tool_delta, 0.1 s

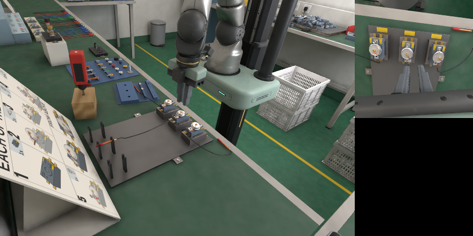R 49 371 598, 0 100 0, 73 0 -68, 15. Base. Camera 503, 5 60 80, 100 -8 0

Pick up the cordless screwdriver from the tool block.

R482454480500500484500
